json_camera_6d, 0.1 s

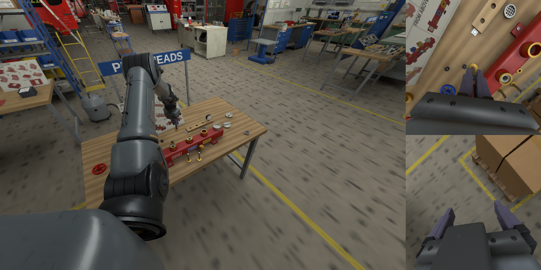R 204 749 307, 47 62 63, 7 68 -73, 94. L -184 -81 975, 7 63 78, 89 32 -34, 11. Base. Head 86 43. Camera 1609, 0 -73 -68
{"right": {"position": [0.204, 0.749, 0.307], "rotation": [0.877, -0.390, -0.279, 0.073, 0.684, -0.726], "gripper": 0.094}, "left": {"position": [-0.184, -0.081, 0.975], "rotation": [0.460, -0.709, 0.534, 0.885, 0.322, -0.335], "gripper": 0.011}, "base": [0.000, 0.000, 0.000], "head": [1.499, 0.753]}

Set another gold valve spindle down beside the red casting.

{"right": {"position": [0.204, 0.749, 0.306], "rotation": [0.877, -0.390, -0.279, 0.073, 0.684, -0.726], "gripper": 0.094}, "left": {"position": [-0.187, -0.064, 0.927], "rotation": [0.585, -0.652, 0.483, 0.807, 0.405, -0.430], "gripper": 0.000}, "base": [0.000, 0.000, 0.000], "head": [1.499, 0.753]}
